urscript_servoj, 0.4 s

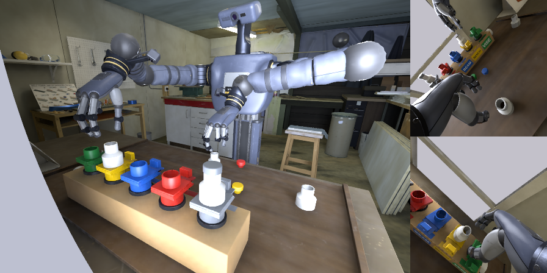R joints 88 20 -76 66 60 -70 37, 722 -81 209, 4 1 -100, 98 17 4, 51, tips 15 14 124, 24 80 126, 6 80 126, -10 41 62, -22 40 56. L joints 96 39 -106 133 48 -71 84, 436 71 106, 1 0 -100, -95 32 0, 52, tips 15 -13 124, 23 -80 126, 7 -80 126, -10 -40 66, -21 -39 59. Torso joints 662. Base. Camera 972 344 321, -82 -49 -29, -51 86 0
servoj([1.5436, 0.3484, -1.3245, 1.1557, 1.0514, -1.2188, 0.6503]) # right
rq_move(119) # right
set_thumb([0.015, 0.014, 0.124]) # right
set_index([0.024, 0.080, 0.126]) # right
set_middle([0.006, 0.080, 0.126]) # right
set_ring([-0.010, 0.041, 0.062]) # right
set_little([-0.022, 0.040, 0.056]) # right
servoj([1.6786, 0.6883, -1.8421, 2.3133, 0.8309, -1.2475, 1.4728]) # left
rq_move(116) # left
set_thumb([0.015, -0.013, 0.124]) # left
set_index([0.023, -0.080, 0.126]) # left
set_middle([0.007, -0.080, 0.126]) # left
set_ring([-0.010, -0.040, 0.066]) # left
set_little([-0.021, -0.039, 0.059]) # left
set_torso([0.662])
set_base([0.000, 0.000, 0.0000])

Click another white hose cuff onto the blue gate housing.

servoj([1.4884, 0.6580, -1.3369, 1.4389, 1.0999, -1.1879, 0.6358]) # right
rq_move(118) # right
set_thumb([0.015, 0.012, 0.124]) # right
set_index([0.023, 0.080, 0.126]) # right
set_ring([-0.010, 0.041, 0.064]) # right
set_little([-0.022, 0.040, 0.058]) # right
servoj([1.6106, 0.5580, -1.8401, 2.3609, 0.7609, -1.4450, 1.7371]) # left
set_torso([0.659])
set_base([0.000, 0.000, -0.0003])
